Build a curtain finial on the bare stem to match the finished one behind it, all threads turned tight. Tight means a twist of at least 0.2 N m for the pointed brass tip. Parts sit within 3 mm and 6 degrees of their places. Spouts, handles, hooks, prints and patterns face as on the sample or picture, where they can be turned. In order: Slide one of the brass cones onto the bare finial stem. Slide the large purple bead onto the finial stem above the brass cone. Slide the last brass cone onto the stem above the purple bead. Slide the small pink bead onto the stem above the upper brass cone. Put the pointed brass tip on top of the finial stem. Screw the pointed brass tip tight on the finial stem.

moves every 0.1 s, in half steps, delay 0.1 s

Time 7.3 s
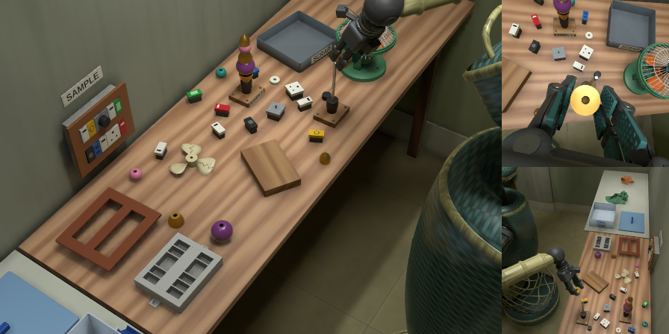C547 R552786610473589537581500559038e685724614

R493502520
R487506540
R485508548
R486508543
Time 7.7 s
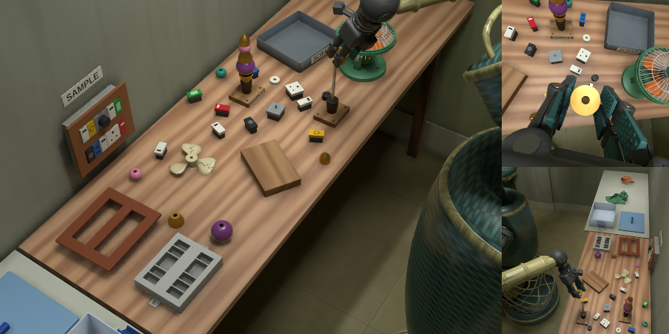C547 R551787616473589536581500559038e684724614

R490512528
R496516515
R498516505
R500518500
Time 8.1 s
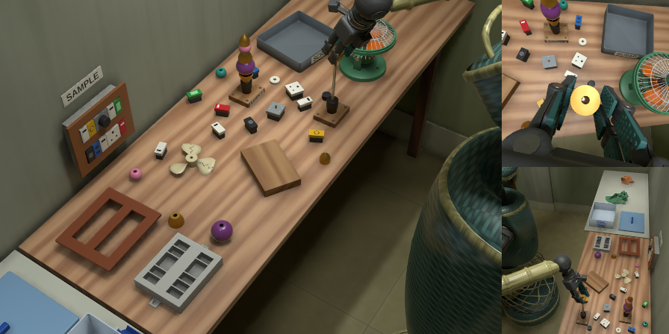C547 R549791622473589537581500559038e683725615

R499530498
R499546498
R499560498
R501570497
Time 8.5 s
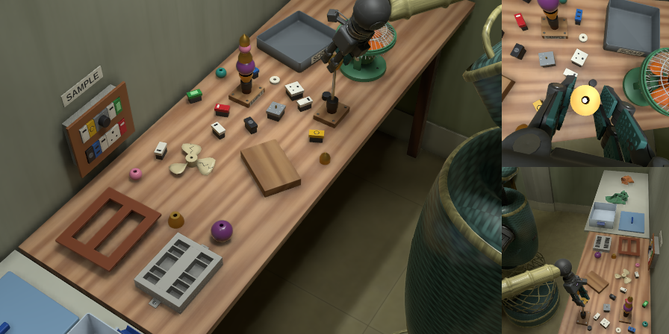C547 R549799622473589537581500559038e682726616

R499574498
R499572498
R499572498
R499568498
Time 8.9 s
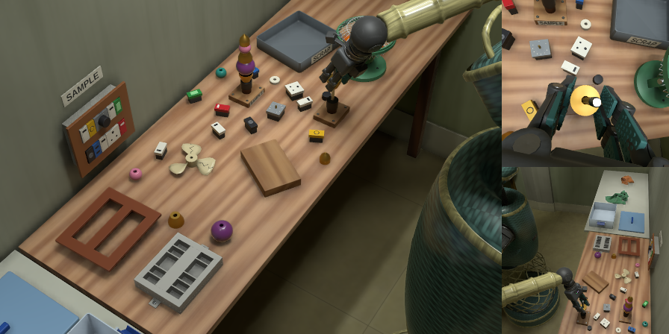C547 R549816622473589537581500559038e679730618

R501548497e488518507
R501526497
R502508499
hold
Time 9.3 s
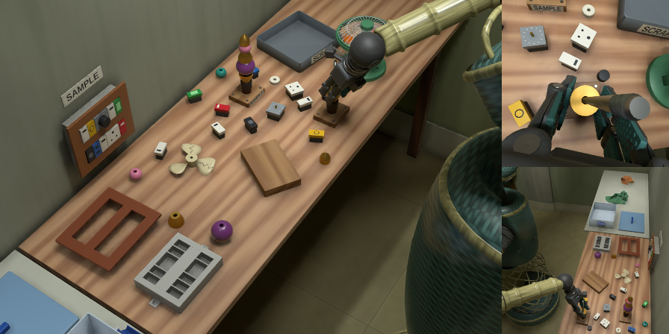C547 R549826622473589537581500559038e676733620

hold
R499500498500500500538
hold
hold
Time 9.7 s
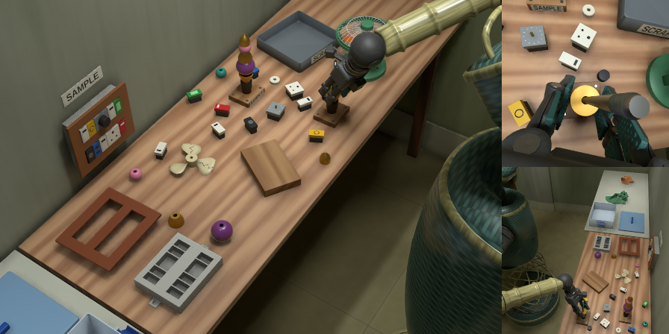C547 R549826622473589537581500559050e676733620

hold
hold
hold
R505480491
R515446478
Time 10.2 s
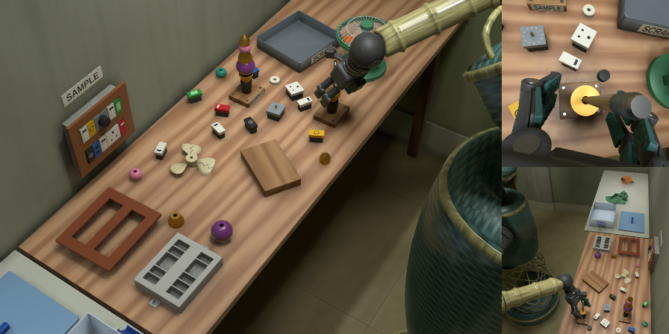C547 R549826622473589537581500559076e676733620

R521420463
R517412449
R499424435499496498500
R473448420499490498500
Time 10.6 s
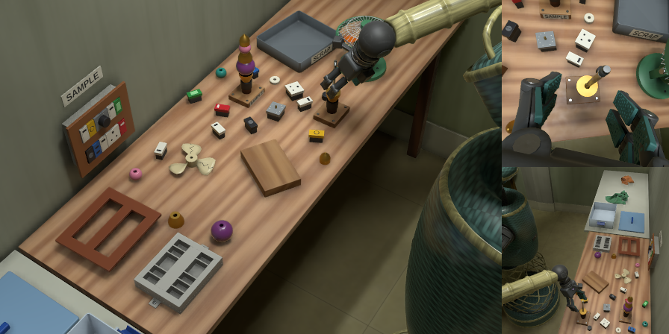C547 R553811614473589537581500559076e683731617

R450468408499484498500
R439480404499476498500
R435488404499470498500e413444500
R436494406497466499500
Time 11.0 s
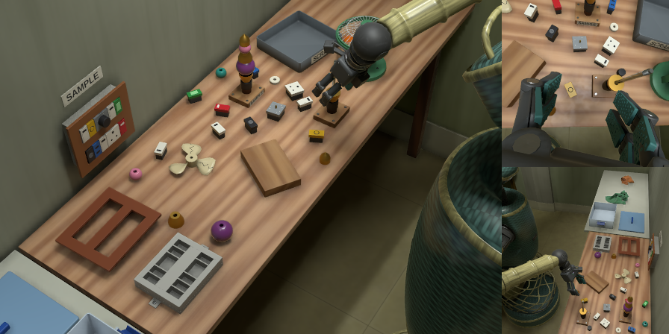C547 R543802596470589533573499568076e669717616

R434500406497464499500
R432502407497462499500
R428506409497460499500
R429512411498460501500
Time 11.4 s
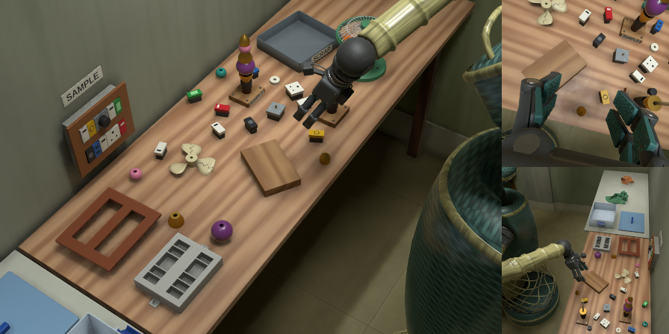C547 R529802576463590524553499585076e649707615

R430516412498460501500
R429518415497460499500e400494490
R429520415497460499500e399500489
R429524415498462501500e397502483
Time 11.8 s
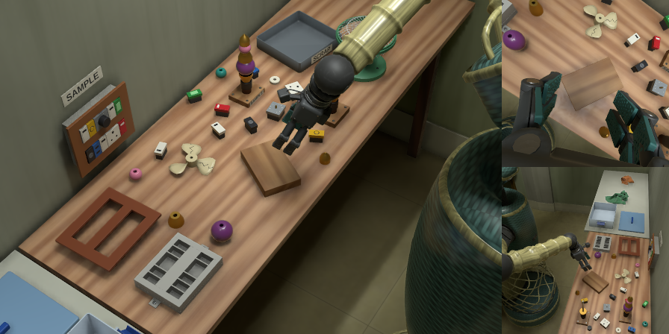C547 R513805557459591512526499597076e626702613

R429526415500462500500e396504479
R428526413499462498500
R429530415497466499500
R430536417498468501500
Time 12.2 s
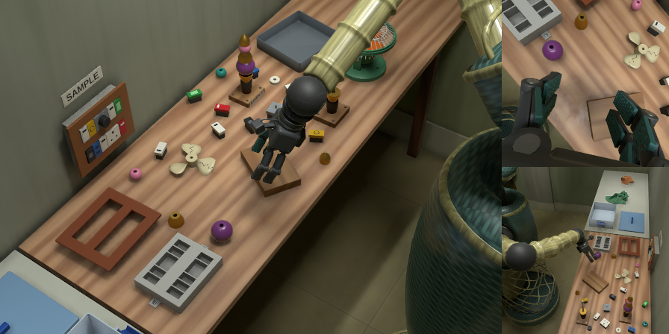C547 R498810539459591500498499600076e603702608

R429542421498472501500
R432552427498480501500
R445562443500488500500
R465566469
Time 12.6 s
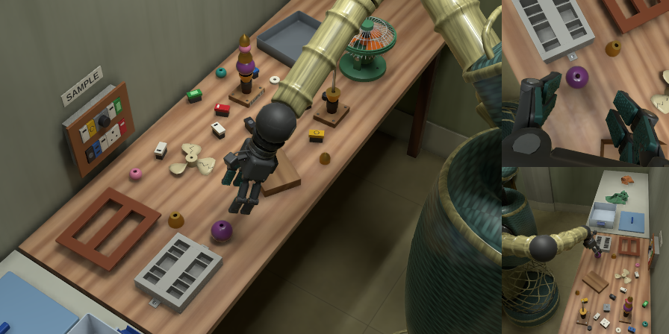C547 R482819522461591491478500598076e579707600

R483552490499498503500
R495524498
hold
hold
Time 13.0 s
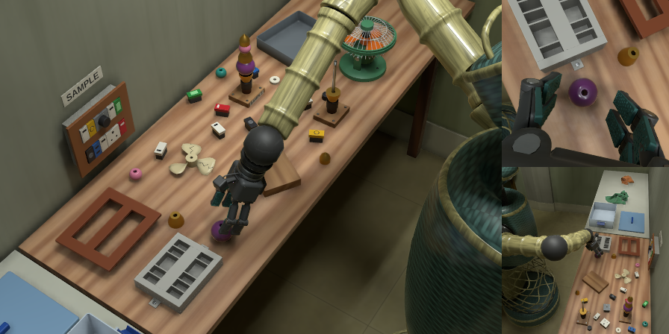C547 R477830518460591490476500597076e570713598

hold
R495522498
R492540497e478534500
R490544496
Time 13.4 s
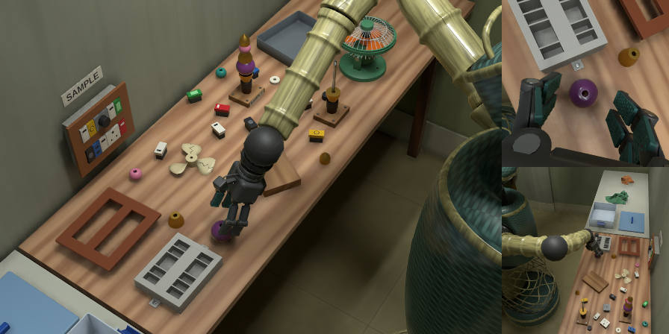C547 R477831518460591490476500597076e569714598

R490540498
R492530497
R495522498
R497512499
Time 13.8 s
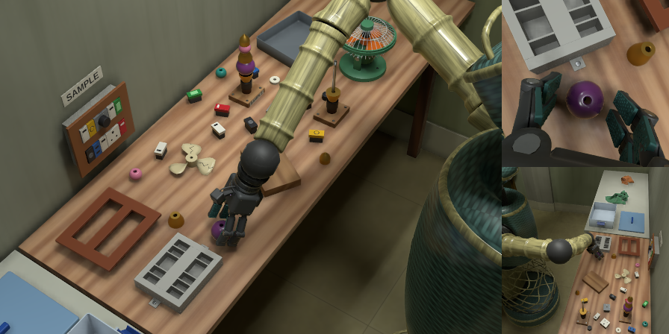C547 R475840517460591490476500597076e564721598

R500504500
hold
hold
R500498500500500500470
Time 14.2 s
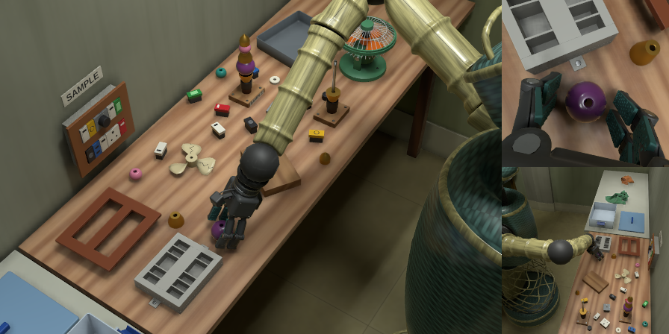C547 R475842517460591490476500597076e564722598

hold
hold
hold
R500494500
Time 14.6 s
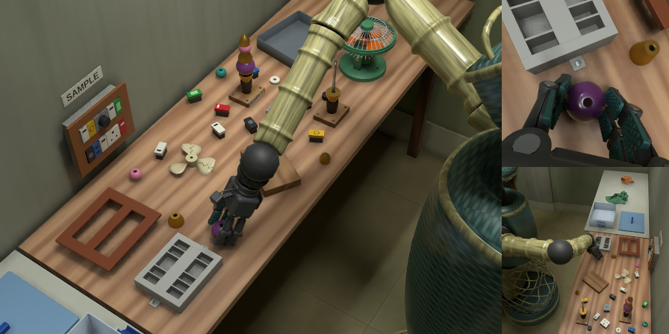C547 R475842517460591490476500597052e564722598

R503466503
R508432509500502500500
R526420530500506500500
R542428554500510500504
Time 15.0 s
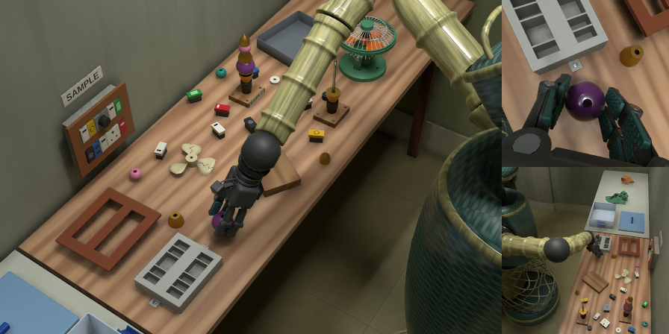C547 R476832519460591491477500597052e568716598

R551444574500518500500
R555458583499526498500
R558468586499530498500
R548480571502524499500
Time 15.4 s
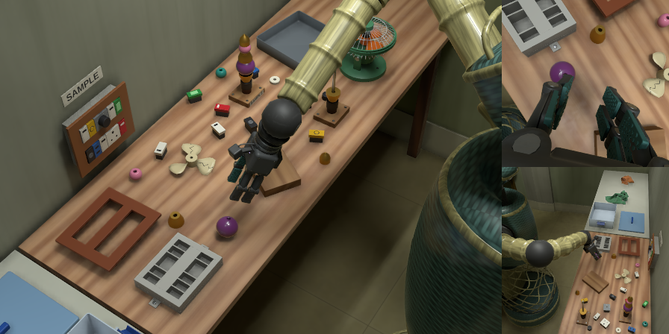C547 R488820535459591496492501600046e587708605

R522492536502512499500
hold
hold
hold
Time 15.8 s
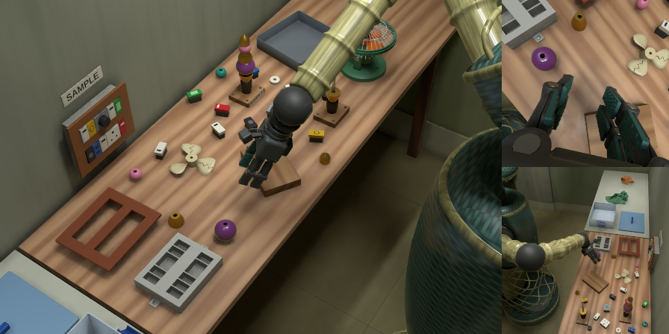C547 R492818542459591500500500600046e597706608

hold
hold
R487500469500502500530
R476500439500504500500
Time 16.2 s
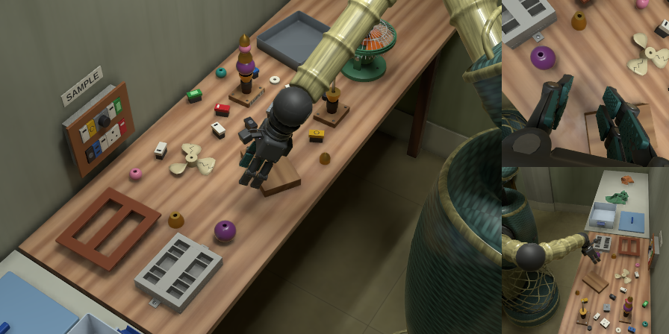C547 R492818542459591500501500600046e597706608

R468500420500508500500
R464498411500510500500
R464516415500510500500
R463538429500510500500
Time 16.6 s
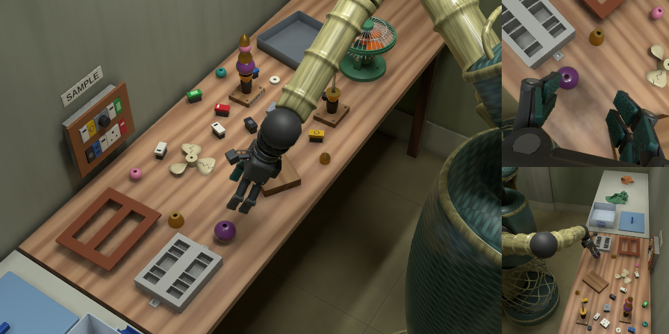C547 R485819524459591503507500600076e581703599

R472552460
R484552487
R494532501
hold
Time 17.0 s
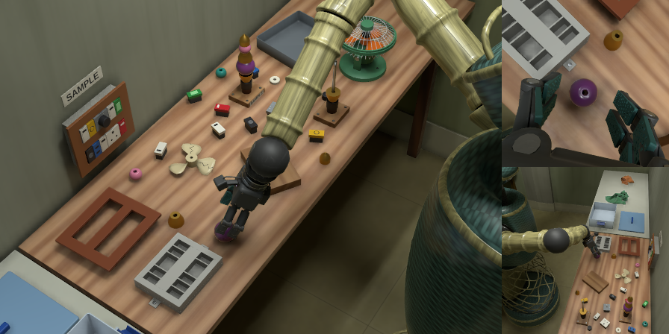C547 R479829517460591504511500599076e565709592

hold
hold
R496520502
R491540499
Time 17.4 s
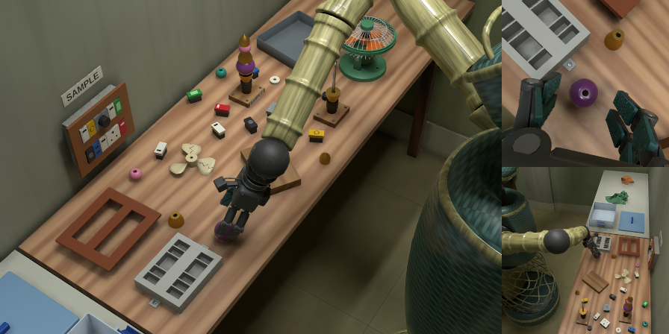C547 R479830517459591504510500599076e565710592

R491544499
R491538499
R494530501
R496524500500502500500
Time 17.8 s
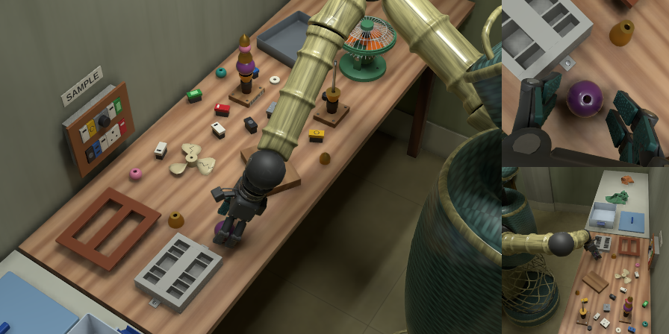C547 R477839517459591504510500599076e560716592

R497512499
hold
hold
R500500500500500500468
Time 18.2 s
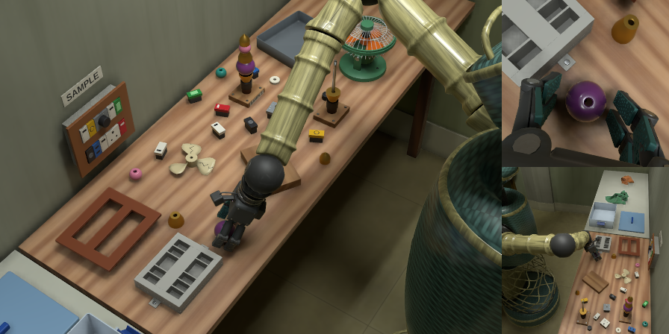C547 R477842517459591505511500599076e559718592

hold
hold
hold
R500494500
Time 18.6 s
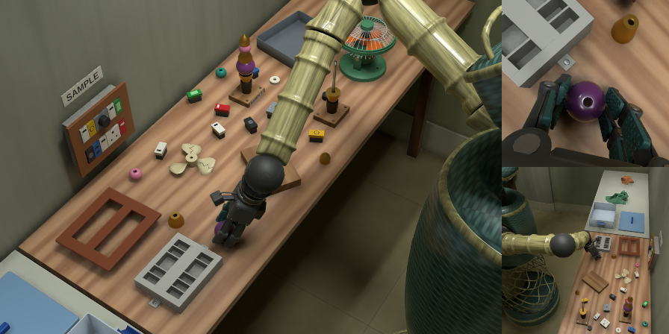C547 R477842517459591505511500599052e559718592

R503466503
R508434509
R523418529500502500500
R539424551500506500500
